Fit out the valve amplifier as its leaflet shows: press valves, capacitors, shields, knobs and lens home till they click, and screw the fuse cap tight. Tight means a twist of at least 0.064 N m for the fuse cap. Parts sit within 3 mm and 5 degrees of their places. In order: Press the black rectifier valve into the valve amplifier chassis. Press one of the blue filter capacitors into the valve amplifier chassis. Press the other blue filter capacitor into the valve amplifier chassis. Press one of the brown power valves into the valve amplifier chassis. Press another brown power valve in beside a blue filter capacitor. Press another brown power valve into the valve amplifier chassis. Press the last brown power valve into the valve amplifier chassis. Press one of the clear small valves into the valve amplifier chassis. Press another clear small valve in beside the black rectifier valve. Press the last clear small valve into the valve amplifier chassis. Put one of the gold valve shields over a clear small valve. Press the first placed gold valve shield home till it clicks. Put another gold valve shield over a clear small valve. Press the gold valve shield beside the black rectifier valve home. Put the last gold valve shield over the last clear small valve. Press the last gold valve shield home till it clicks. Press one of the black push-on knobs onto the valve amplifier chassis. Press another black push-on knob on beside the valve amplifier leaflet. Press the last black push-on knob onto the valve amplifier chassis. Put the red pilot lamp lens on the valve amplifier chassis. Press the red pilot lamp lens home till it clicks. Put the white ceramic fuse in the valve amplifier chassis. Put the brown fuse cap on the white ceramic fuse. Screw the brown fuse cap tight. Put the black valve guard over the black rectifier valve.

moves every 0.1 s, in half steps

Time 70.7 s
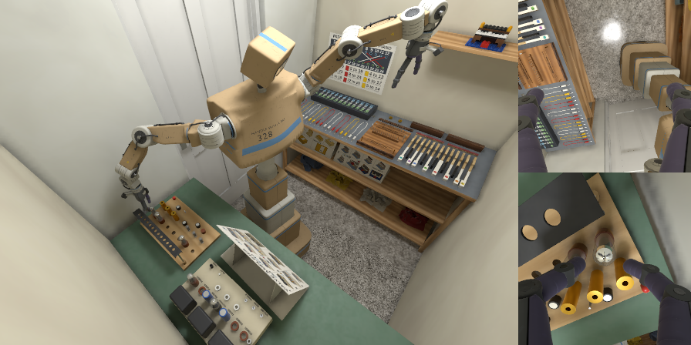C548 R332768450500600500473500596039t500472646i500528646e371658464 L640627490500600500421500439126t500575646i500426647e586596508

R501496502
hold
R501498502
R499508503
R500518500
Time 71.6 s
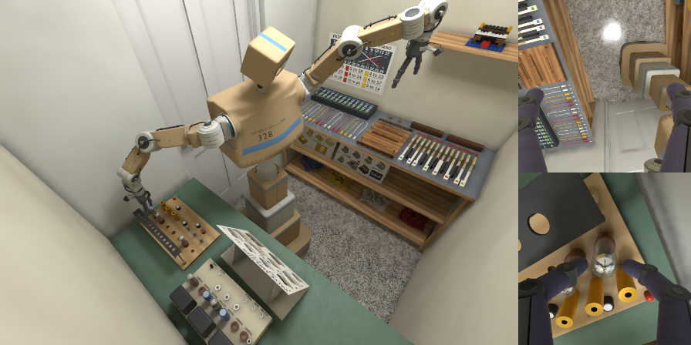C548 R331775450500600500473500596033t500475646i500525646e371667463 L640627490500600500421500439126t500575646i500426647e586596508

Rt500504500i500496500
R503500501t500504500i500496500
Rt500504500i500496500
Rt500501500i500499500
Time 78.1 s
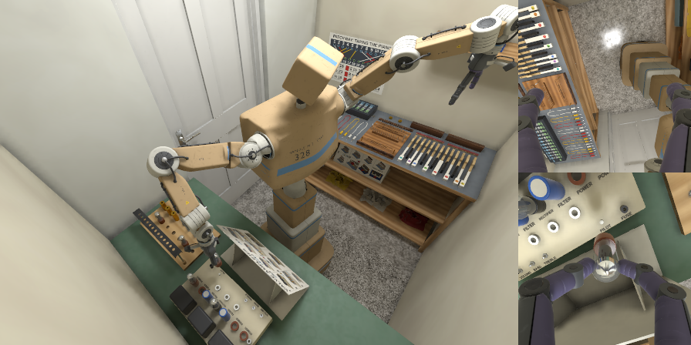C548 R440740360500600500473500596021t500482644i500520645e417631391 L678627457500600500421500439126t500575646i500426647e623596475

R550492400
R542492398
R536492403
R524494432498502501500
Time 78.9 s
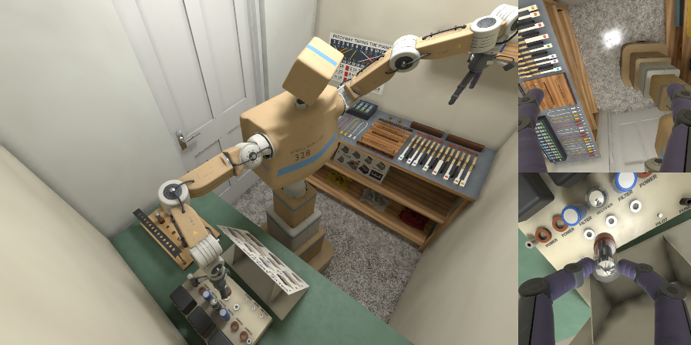C548 R452739331500600500474500597021t500482644i500520645e425651373 L678627457500600500421500439126t500575646i500426647e623596475

R507496478t500535480i500449463
R506498481
R506498481500500500500
R506496481e517522480
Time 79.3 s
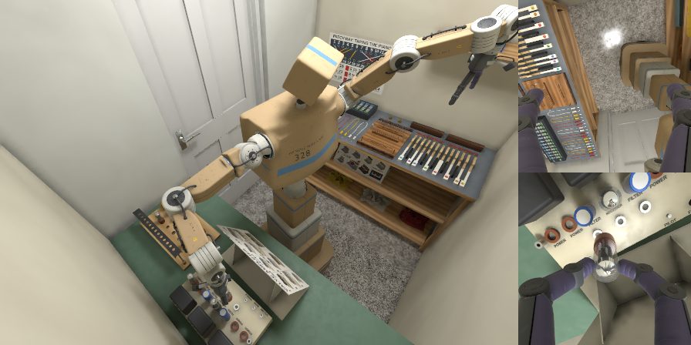C548 R453739326500600500474500597021t500482644i500520645e427656370 L678627457500600500421500439126t500575646i500426647e623596475

R508496471e525512474
R510494459e535504467
R511494452e543498460
R510496450e545494461
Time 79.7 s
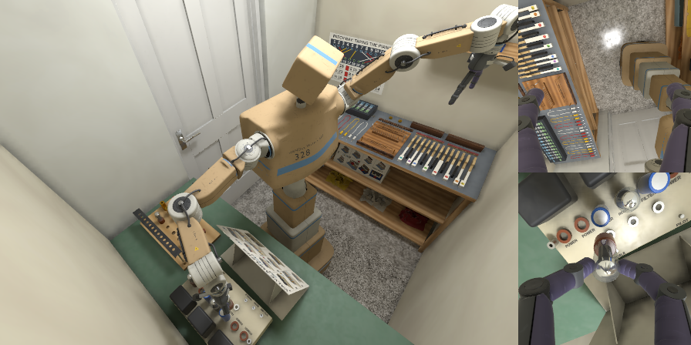C548 R455739318501600501474499597021t500482644i500520645e434657364 L678627457500600500421500439126t500575646i500426647e622595475

R509510451e552498460
R507538452e560510460
R506558459
R503562476
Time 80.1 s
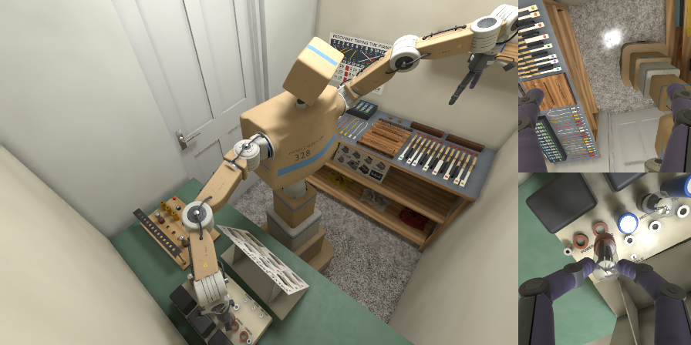C548 R457746308500600501474499597021t500482644i500520645e445658356 L678627457500600500421500439126t500575646i500426647e623596475

R502554495
R500536504
R499518507
hold
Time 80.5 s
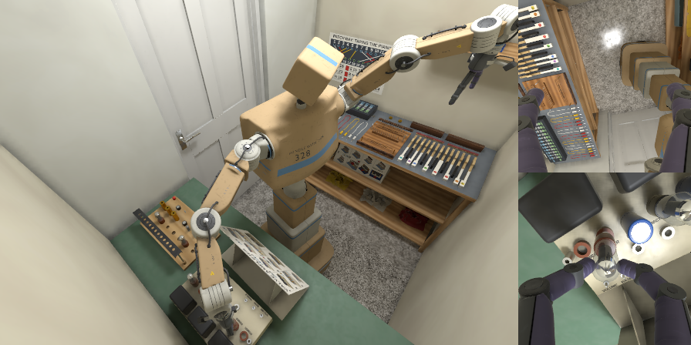C548 R457755307500600501474499597021t500482644i500520645e449663355 L678627457500600500421500439126t500575646i500426647e622595475

hold
hold
hold
hold
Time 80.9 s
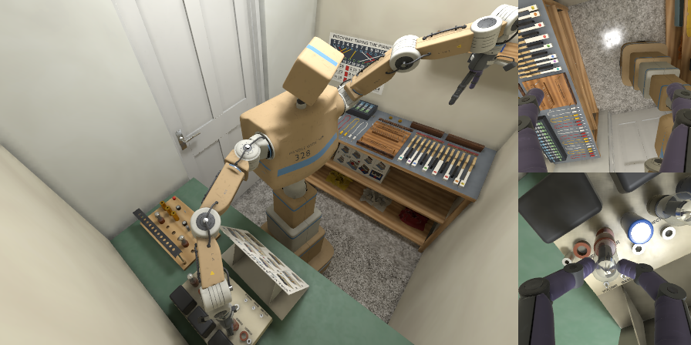C548 R457755307500600500474500597021t500482644i500520645e449663355 L678627457500600500421500439126t500575646i500426647e623596475

hold
R503496505
hold
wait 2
R500506504
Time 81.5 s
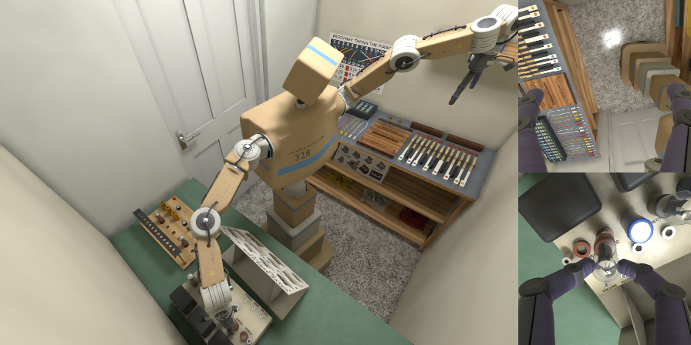C548 R457755307500600500474500597021t500482644i500520645e448663355 L678627457500600500421500439126t500575646i500426647e623596475

R501516502503500501500
R501520502
R502518504
R500516504500500500500
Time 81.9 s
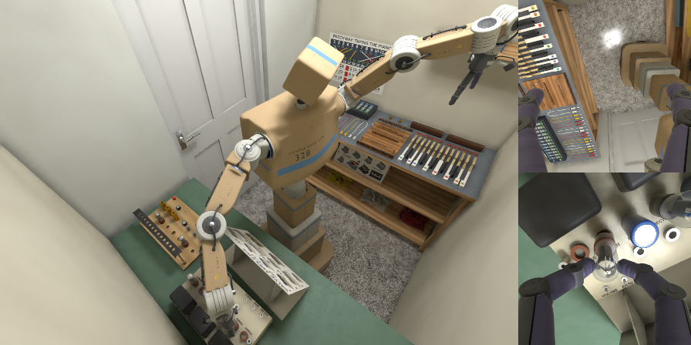C548 R457760307500600502474498597021t500482644i500520645e452665354 L678627457500600500421500439126t500575646i500426647e623596475

R500516504
R500516504
R500520504
R500520504
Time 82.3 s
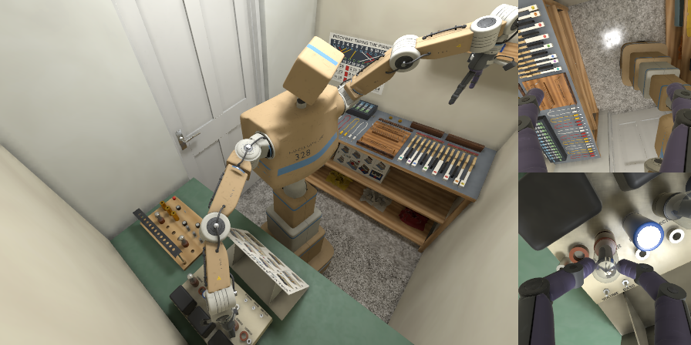C548 R457762307500600502474498597021t500482644i500520645e454667354 L678627458500600500421500439126t500575646i500426647e622595475

R500522504t500535479i500450465
R497518504
hold
hold
R500508504t500527486i500458477
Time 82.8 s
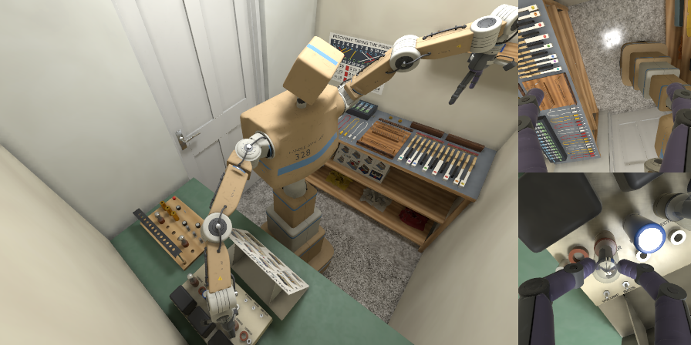C548 R457763307500600501475499597021t500483644i500521645e455668353 L678627458500600500421500439126t500575646i500426647e623596475

R500502504t500510496i500484495
R500498504t500499500i500500501
R500496504t500497500i500502500
R500496504t500496500i500504500
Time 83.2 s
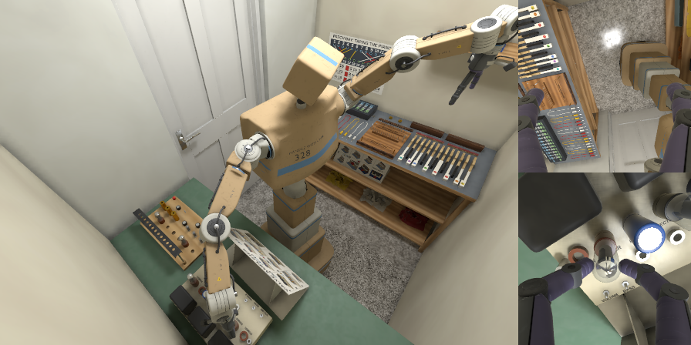C548 R457763307500600502474498597026t500480644i500523646e454668354 L678627457500600500421500439126t500575646i500426647e623596475

hold
Rt500498500
Rt500497500
Rt500496501i500502501
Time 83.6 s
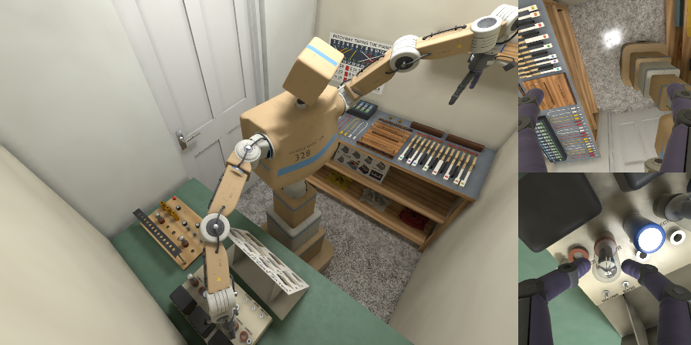C548 R457763307500600502474498597033t500476644i500526646e454668354 L678627457500600500421500439126t500575646i500426647e623596475

Rt500496502
R500488504
R500474504t500498501
R499452512i500501500
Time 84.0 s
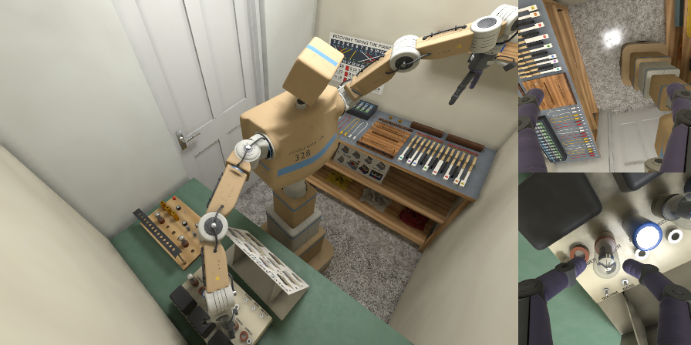C548 R457760307500600502474498597038t500472646i500527646e453667354 L678627457500600500421500439126t500575646i500426647e623596475

R496428522
R485432546
R471462580
R462490602502498499500
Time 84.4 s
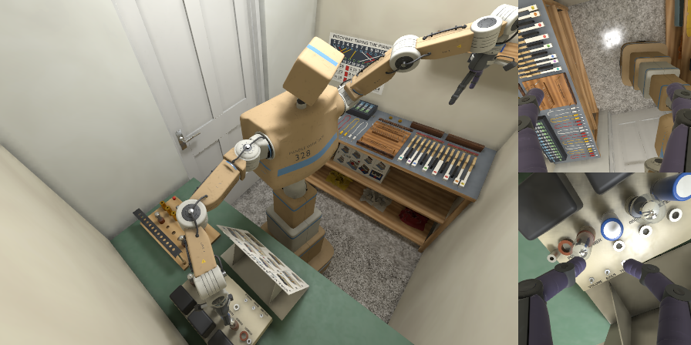C548 R453750318499600501474499597039t500472646i500528646e438659361 L678627457500600500421500439126t500575646i500426647e622595475

R455502610
R454506607
R453508605502498499500
R448510605
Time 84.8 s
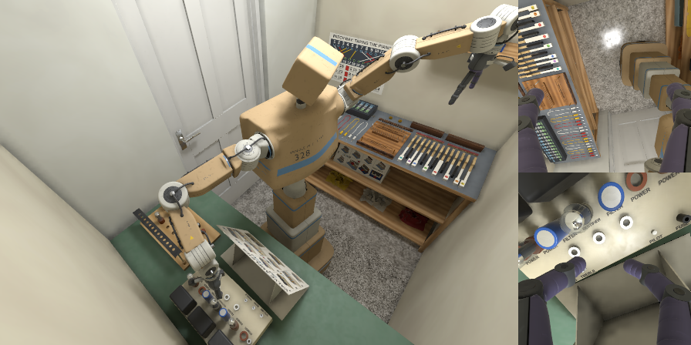C548 R443752339499600501473499596039t500472646i500528646e422654376 L678627457500600500421500439126t500575646i500426647e623596475

R445512602e449478576
R443512599499500498500
R441512595499498498500
R435512596
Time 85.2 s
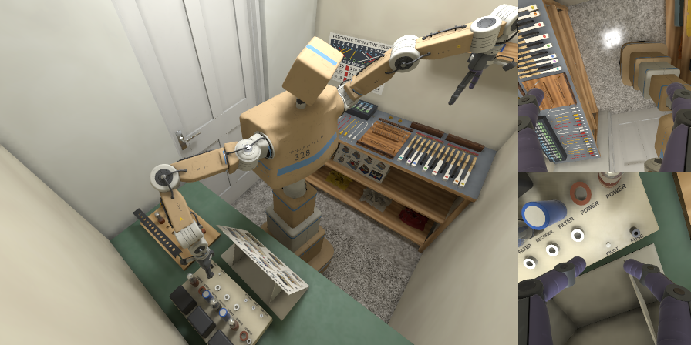C548 R430755359500600501472499596039t500472646i500528646e413649392 L678627457500600500421500439126t500575646i500426647e623596475

R435512592e477478574
R433512588e480484575
R429510586500498500500
R426510585
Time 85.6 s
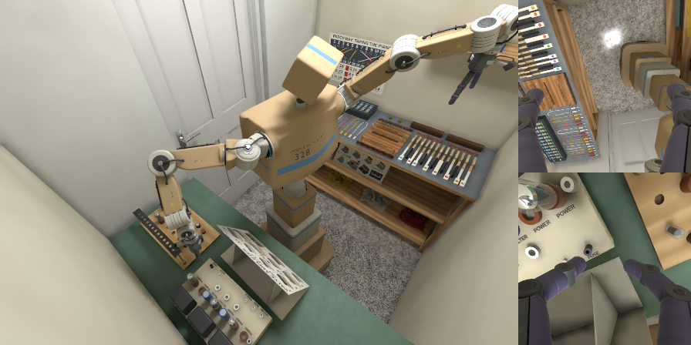C548 R416758376500600501471499596039t500472646i500528646e409645407 L678627457500600500421500439126t500575646i500426647e623595475

R422512585
R420512581497498499500e497496555
R419512579e498500557
R419510575e499508546
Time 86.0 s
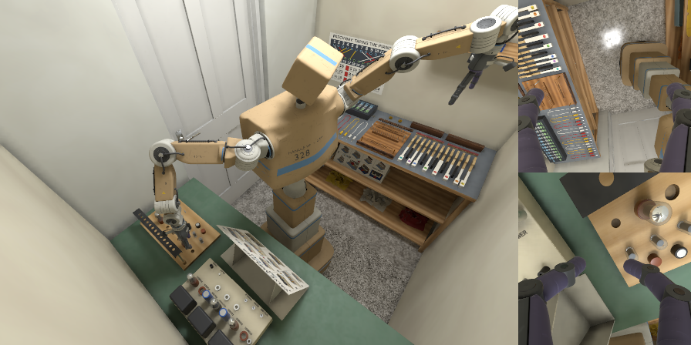C548 R399761393500600500470500595039t500472646i500528646e408643419 L678627457500600500421500439126t500575646i500426647e623596475

R422510567e499508534
R429514559e498518523
R446520543
R465522529
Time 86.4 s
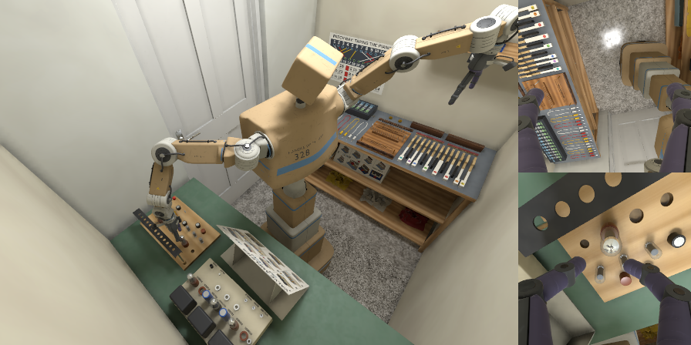C548 R385765403501600500470500595039t500472646i500528646e407647424 L678627457500600500421500439126t500575646i500426647e623596475

R485518514
R496512506501498502500
hold
hold
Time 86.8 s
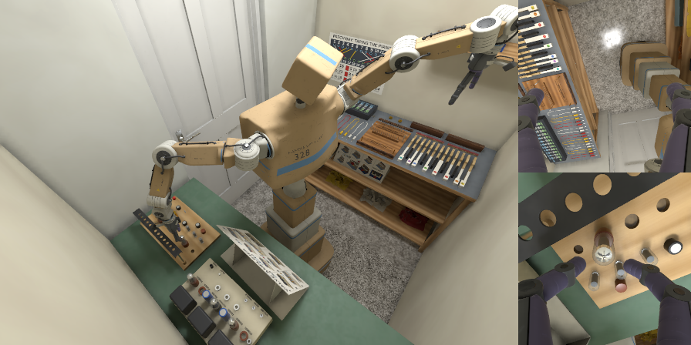C548 R384768404500600500469500595039t500472646i500528646e407650424 L678627457500600500421500439126t500575646i500426647e623596475

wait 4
R501498502
hold
R501498502
hold
hold
R499508503
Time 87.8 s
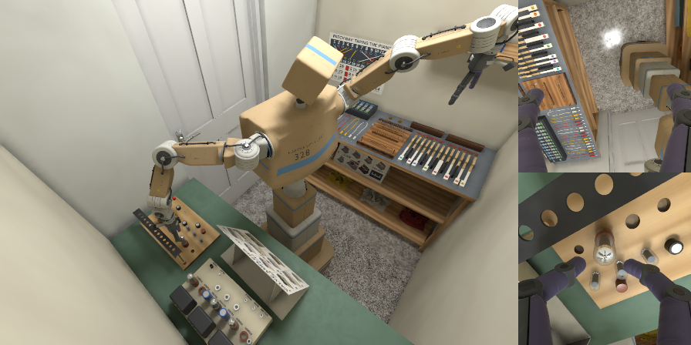C548 R384768404500600500469500595039t500472646i500528646e407650424 L678627457500600500421500439126t500575646i500426647e623596475

R500520500e498528505
R498528501e502540513
R499530503t500505500i500495500e505542518
R500524504e504538516
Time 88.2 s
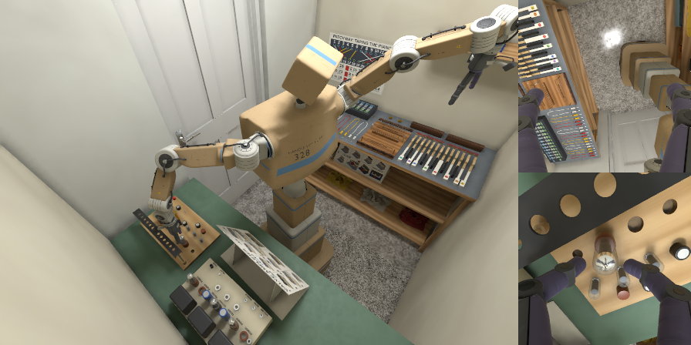C548 R384774403500600500469500595038t500473646i500527646e407657426 L678627457500600500421500439126t500575646i500426647e623596475

R502514504t500505500i500495500
R502506504t500505500i500495500
Rt500505500i500495500
Rt500503500i500495500
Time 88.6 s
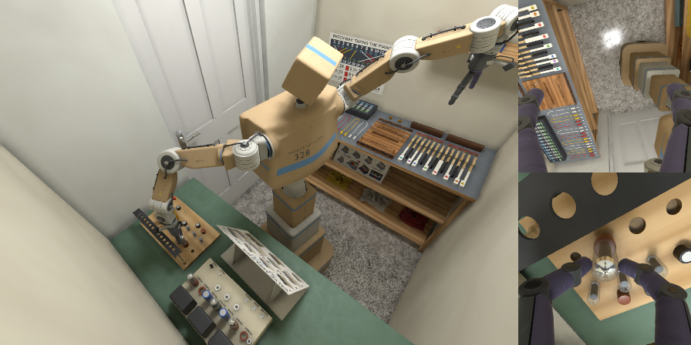C548 R384776404500600500469500595026t500479647i500522647e407660426 L678627457500600500421500439126t500575646i500426647e623596475

Rt500508497i500489496
Rt500523489i500467484
Rt500535479i500452467
R499494503t500537476i500449462
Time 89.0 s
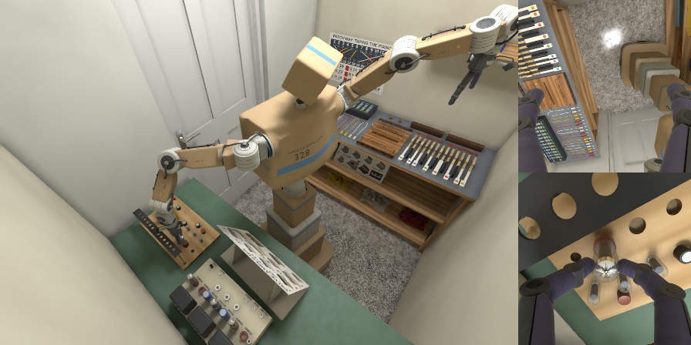C548 R384776404500600500469500595022t500482645i500520646e407660426 L678627457500600500421500439126t500575646i500426647e623596475

R499482503t500537477i500448462
R503466501t500536478
R516442496498502501500
R533428490t500535479
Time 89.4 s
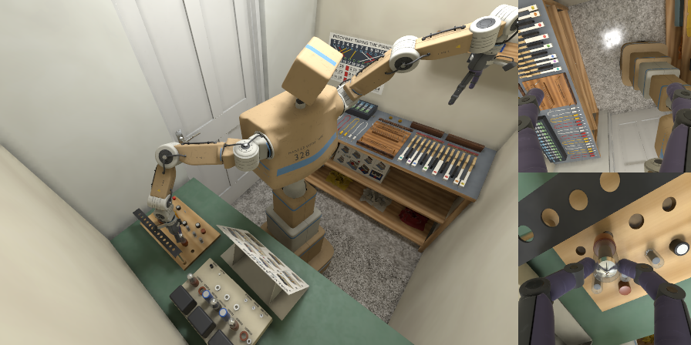C548 R386768403499600500470500595021t500483644i500521646e407655428 L678627457500600500421500439126t500575646i500426647e623596475

R563438479499502498500e504448516
R586460467499504498500e503472505
R600470458499506498500e501482493
R602472453e499488480
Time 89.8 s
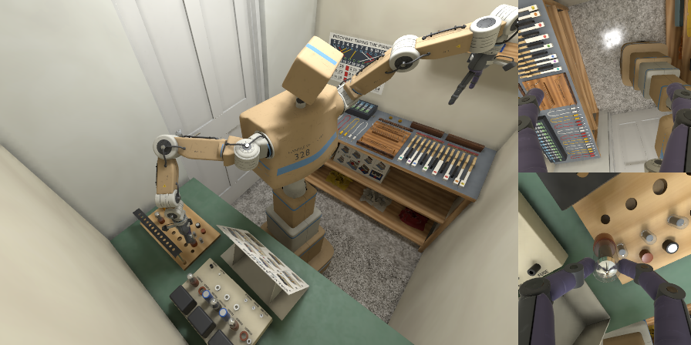C548 R403760395499600499473500596021t500483645i500520646e408646430 L678627457500600500421500439126t500575646i500426647e623596475

R596474451501504497500e497494468
R596472446501506497500e497502454
R590472443500506500500
R589470437500504500500
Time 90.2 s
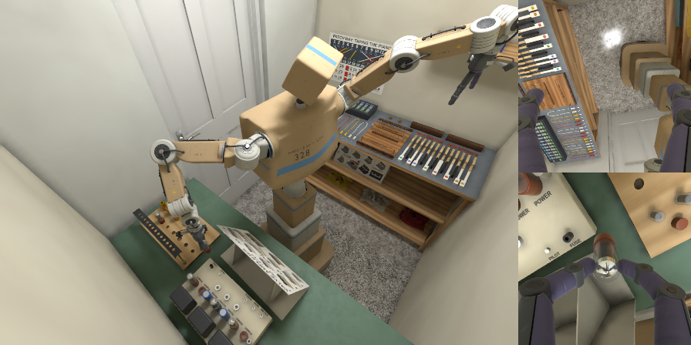C548 R423754383499600499476500597021t500483645i500520646e407645421 L678627457500600500421500439126t500575646i500426647e623596475

R586470431500504500500
R579470430501506497500e510516414
R576470425501506497500e515522411
R574468420500506500500
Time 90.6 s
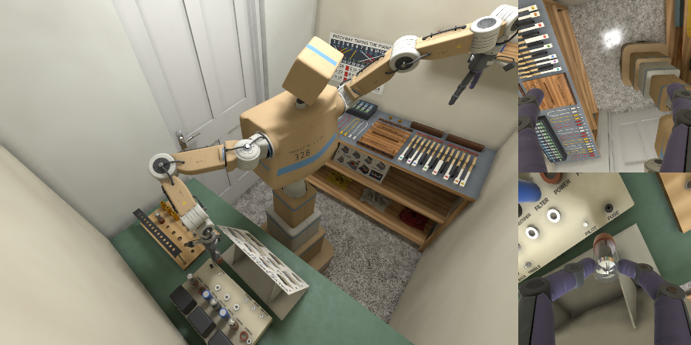C548 R439749368500600500480500598021t500483645i500520646e409648404 L678627457500600500421500439126t500575646i500426647e623596475

R570468417500506500500
R564470414
R556470408500504500500
R551470407500506500500
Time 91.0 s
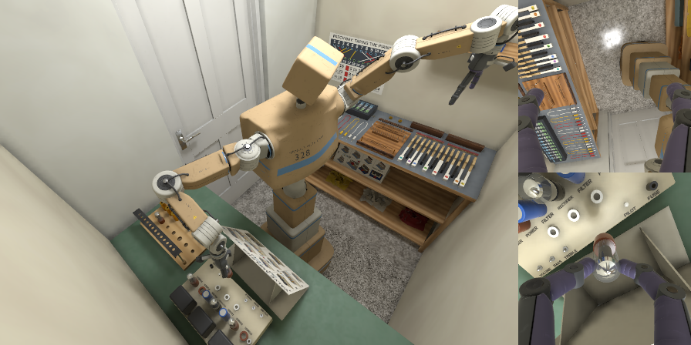C548 R452743349500600500483500599021t500483645i500520646e416651385 L678627457500600500421500439126t500575646i500426647e623596475

R547468404498506501500
R542470407498504501500
R532474414498504501500
R525476422500504500500e554502443 Le502502499
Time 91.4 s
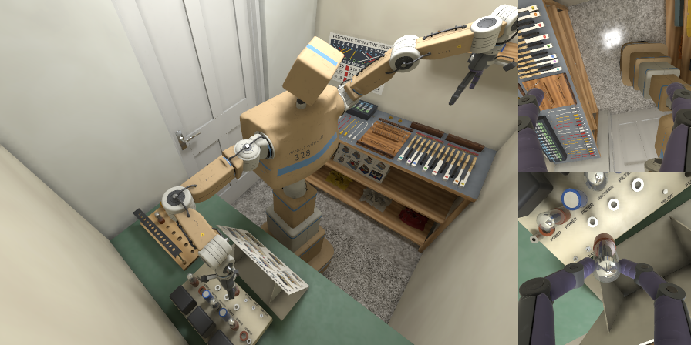C548 R460738330500600501487499599021t500483645i500520646e427655370 L678627457500600500421500439126t500575646i500426647e623596475

R520476420498504501500e558492446
R520470407496504502500e575478437
R520482402498504501500e592476438
R517500401498504501500e605484437
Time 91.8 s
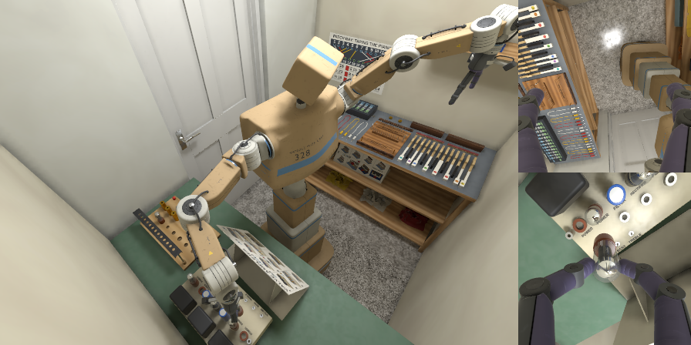C548 R465734310501600501490499599021t500483645i500520646e442651358 L678627457500600500421500439126t500575646i500426647e622595475

R510526414
R503556440496502502500i500448461
R499578467
R495578487
